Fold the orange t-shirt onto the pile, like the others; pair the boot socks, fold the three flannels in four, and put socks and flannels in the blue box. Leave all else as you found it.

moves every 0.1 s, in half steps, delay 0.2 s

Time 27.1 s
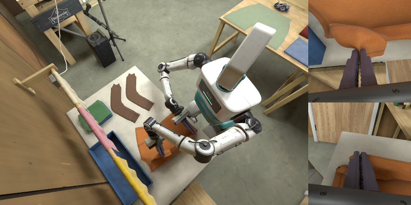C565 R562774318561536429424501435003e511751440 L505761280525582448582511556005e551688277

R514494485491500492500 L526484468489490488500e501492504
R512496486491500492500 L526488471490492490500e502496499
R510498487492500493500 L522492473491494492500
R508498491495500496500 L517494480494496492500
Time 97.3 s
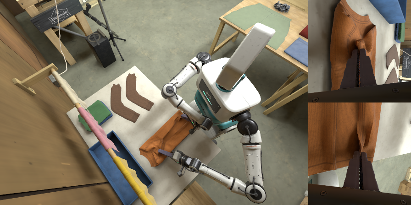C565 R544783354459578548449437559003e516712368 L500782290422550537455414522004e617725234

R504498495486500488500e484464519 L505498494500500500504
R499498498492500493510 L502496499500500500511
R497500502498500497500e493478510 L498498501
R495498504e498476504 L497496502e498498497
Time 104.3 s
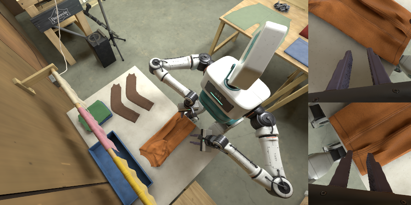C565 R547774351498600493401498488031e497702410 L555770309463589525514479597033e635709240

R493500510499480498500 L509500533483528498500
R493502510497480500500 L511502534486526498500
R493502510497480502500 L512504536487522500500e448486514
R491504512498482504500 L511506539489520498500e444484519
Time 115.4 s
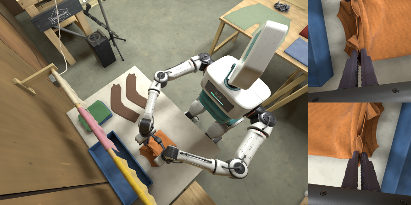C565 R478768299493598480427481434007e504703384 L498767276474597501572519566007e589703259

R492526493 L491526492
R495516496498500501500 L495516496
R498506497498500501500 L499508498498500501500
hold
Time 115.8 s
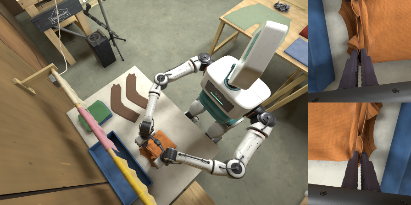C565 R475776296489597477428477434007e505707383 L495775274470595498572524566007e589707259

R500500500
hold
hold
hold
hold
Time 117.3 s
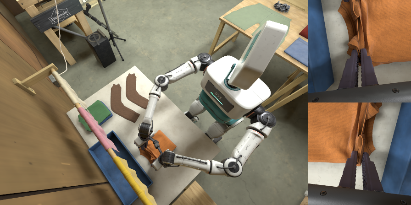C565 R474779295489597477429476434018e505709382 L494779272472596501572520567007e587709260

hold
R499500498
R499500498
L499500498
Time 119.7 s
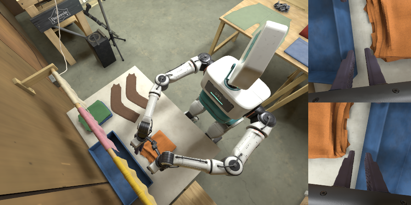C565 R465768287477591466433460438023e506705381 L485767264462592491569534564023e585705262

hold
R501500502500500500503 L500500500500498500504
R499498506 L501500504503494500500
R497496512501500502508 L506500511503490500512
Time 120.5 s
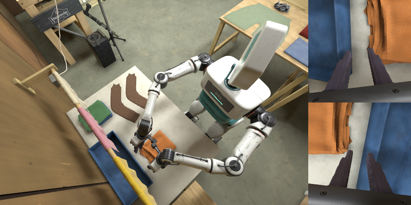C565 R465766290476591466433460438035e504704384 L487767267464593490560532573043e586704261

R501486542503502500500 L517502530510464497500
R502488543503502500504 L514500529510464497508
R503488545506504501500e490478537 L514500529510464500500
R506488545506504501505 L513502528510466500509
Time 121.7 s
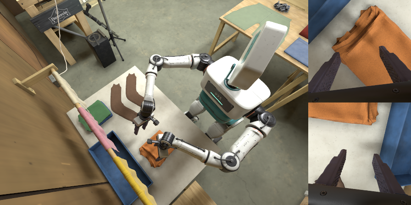C565 R468758321474593476430464439063e497696410 L496768286476596487485510598091e582702266

R517488557 L506504525507466500500e490496513
R521488562502500499508 L506506525504468499503
R525488564 L505510526504470499500
R528488564502500499507 L505514526504470499500
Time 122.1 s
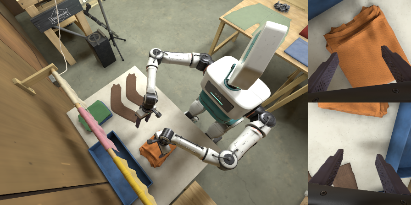C565 R472755333473594477429465439078e497694421 L497769291480597487461504592097e580702268

R529488563 L504514522504468499500
R527490560500500500505 L503514518504470499504
R524492549 L502514513503476500500
R521492542 L503516508503480500500
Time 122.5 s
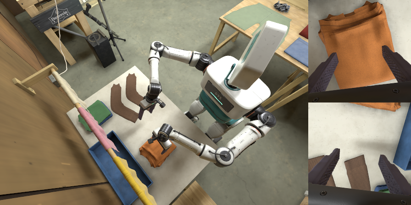C565 R477753345473594477429465439085e499693435 L498771296483598486442502582096e577703272

R519494536 L504518505
R517496530 L502520503
R514496522 L502520503500500500500
R510496517 L501516502
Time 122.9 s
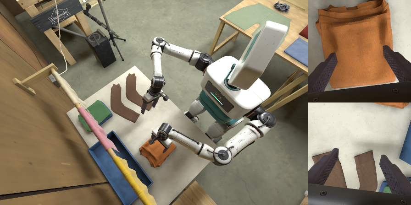C565 R482751355473593477429465439090e501694445 L499775298485598486431500572100e576706273

R507498510502500499500 L500512500
R504500505 L500508500
R501500502
hold
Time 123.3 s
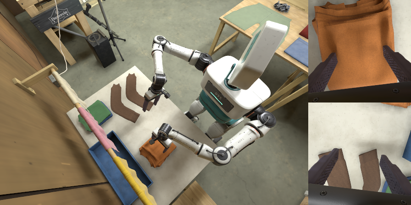C565 R484750359473594477429465439090e503694449 L499778298485598486431500572100e576708273

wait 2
L500502500
hold
L499504498
L499504498
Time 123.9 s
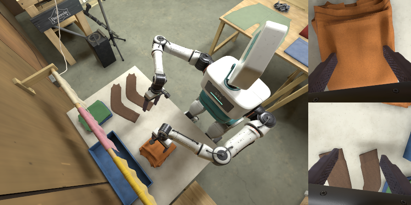C565 R484750359474594478429465439090e503694449 L499779298485598486431500572100e576708273

L500504500
L500504500
hold
hold
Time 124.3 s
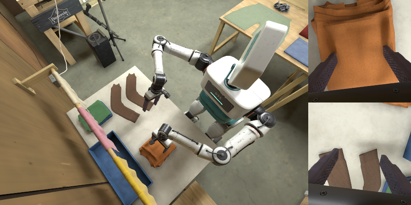C565 R484750359474594478429465439090e503694449 L499779298485598486431500572100e576708273

hold
L500502500
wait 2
L499502498
hold
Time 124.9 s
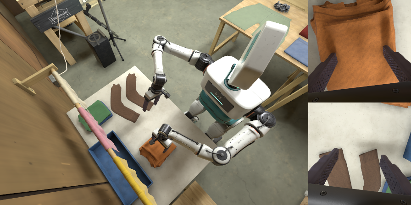C565 R484750359474594478429465439090e503694449 L499780298485598486431500572100e576709273

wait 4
L500502500
L500506500
L500512500
L500514500
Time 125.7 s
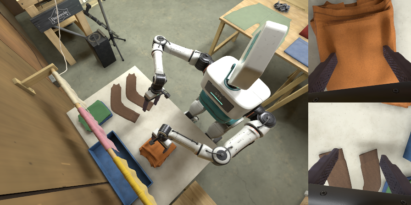C565 R484750359474594478429465439090e503694449 L499780298485598486431500572100e576709273

hold
hold
L500502500
hold
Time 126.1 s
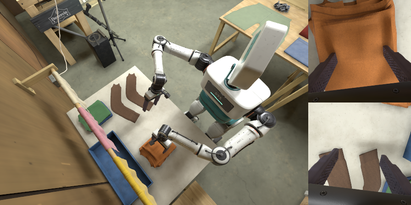C565 R484750359474594478429465439090e503694449 L499783298485598486431500572100e576710273

hold
L499504498
hold
L500502500
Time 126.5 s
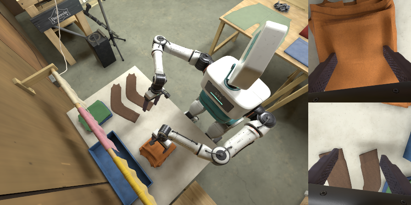C565 R484750359474594478429465439090e503694449 L499783298485598486431500572100e576710274

L500502500
hold
L500504500
hold
hold
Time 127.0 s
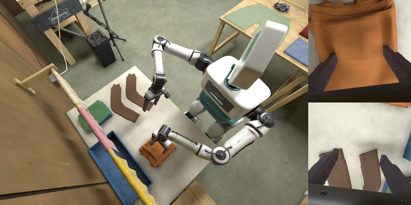C565 R484750359474594478429465439090e503694449 L499783298485598486431500572100e575711274

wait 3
L499504498
hold
L500504500
L500504500
hold
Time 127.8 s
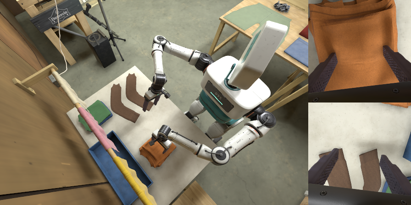C565 R484750359474594478429465439090e503694449 L499784298485598486431500572100e575711274

hold
L499504498
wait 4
B497500500
B487500500
B472500500
B461500500
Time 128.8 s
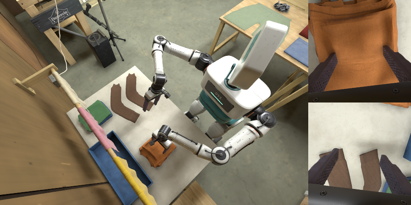C565 R485750359474594478429466439090e503694449 L499784298485598486431500572100e576711274

B461500500
B472500500
hold
hold
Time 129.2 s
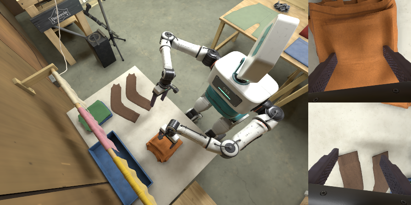C565 R499750368473594478429465439090e515694457 L512784307485598485431500572100e588711282

hold
hold
hold
hold
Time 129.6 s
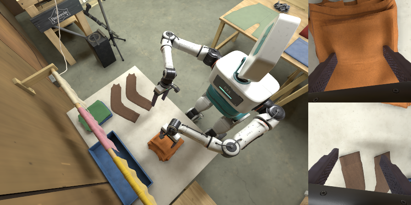C565 R499750368474594478429465439090e517694458 L513784307485598486431500572100e590711283

L500500500
B499500500
B492500500
B479500500
B465500500
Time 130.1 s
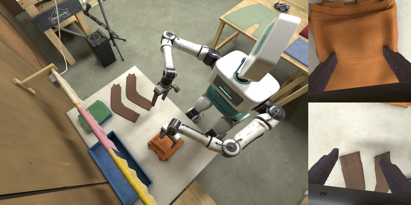C565 R499750368474594478429465439090e517694458 L513784307485598486431500572100e590711283

B454500500
B446500499
B441500499
B439500500
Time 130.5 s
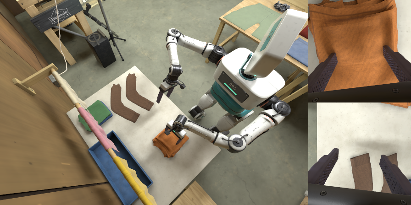C565 R508750374474594478429466439090e529694465 L522784313485598486431500572100e601711290

B441500500
B447500500
B455500500
B466500500
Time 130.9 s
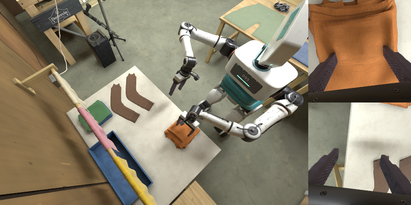C565 R530750388474594478429465439090e551694480 L544784327485598485431500572100e623711305

B480500500
B493500500
hold
hold
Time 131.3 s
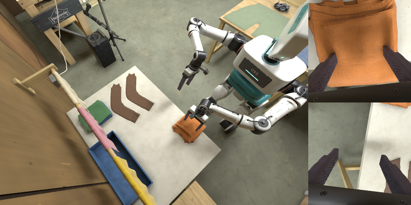C565 R545750399473594478429465439090e564694489 L559784338485598485431500572100e637711313

hold
hold
L500500500
hold
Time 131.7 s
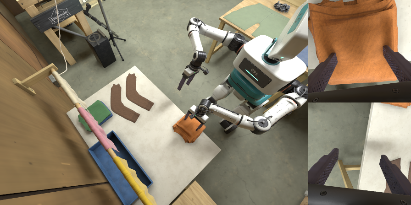C565 R545750399474594478429465439090e564694488 L560784338485598486431500572100e636711313

hold
hold
hold
hold
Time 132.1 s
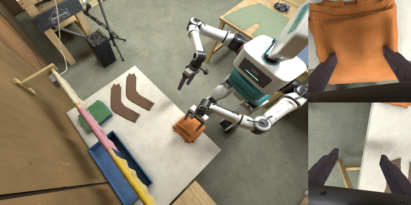C565 R545750399474594478429465439090e564694488 L560784338485598486431500572100e636711313

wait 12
L500494500
L500484500
L501470502
L504458502500502500495
L508452501500508497500
L517456500499514496489
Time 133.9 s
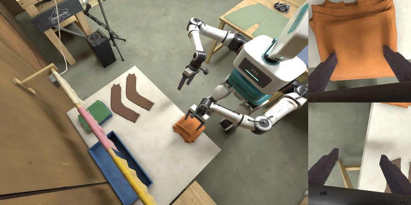C565 R545750399474594478429465439090e564694488 L560781338485598486431500572100e637709313

L530460490499520496500
L544462482501524494494
L557464473501526494500
L566466468499526496494e551478447
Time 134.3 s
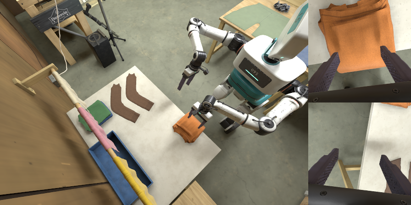C565 R545750399474594478429465439090e564694488 L563772338486598486437502578089e639705309

L575468464500526493500e556478448
L580470463500526493493e565480449
L578472464500526493500
L578472467500524493496
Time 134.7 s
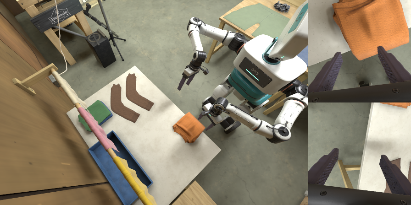C565 R545750399474594478429465439090e564694489 L578763331487599489456504590077e650700298

L573474471501522492500
L570478473503520490496
L569478476504520492500
L572478476504518492496
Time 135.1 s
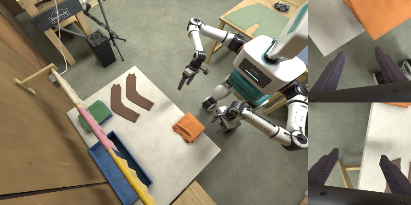C565 R545750399474594478429465439090e564695488 L595757324489599492474505596067e665698289

L573480478504518492500
L573482478504518492496
L574482479504518492500
L576484478504518492497e566496488
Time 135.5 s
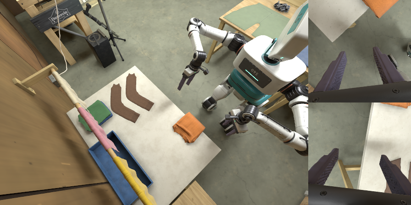C565 R545750399474594478429465439090e564695488 L609753319493600495486504599059e679698283

L570486480502518493500e560494493
L561490485502514493500
L543494491504510495500
L525496494502506496500
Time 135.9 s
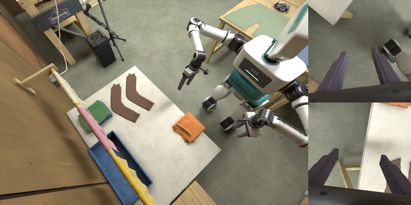C565 R545750399474594478429465439090e564694488 L627749314497600499502501600052e694697280

L512498496
hold
hold
hold
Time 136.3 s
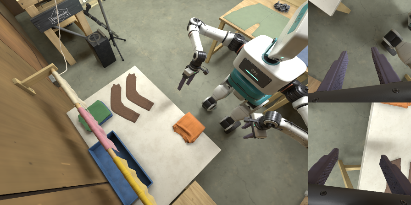C565 R545750399474594478429465439090e564694488 L633748312500600501508499600052e699698280

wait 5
R505504494499500498500
R511510482495498496500
R519518471491498492500
R527524460488496487500
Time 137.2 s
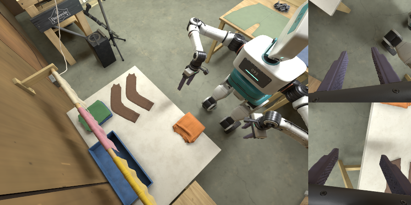C565 R546750398474594477429466439090e564694488 L633747312500600500507500600052e699698280

R537530450484496485500
R547534440480496480500
R559536431476496475500e492520483
R567536425474498472500
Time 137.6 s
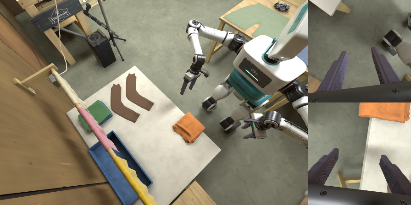C565 R552755390483593469427466440090e562697486 L633747312500600500507500600052e699698280

R577532420472498469500 L499500498
R585528417468500464500
R591522415466504458500e494544482
R595514417465506453500e496546478
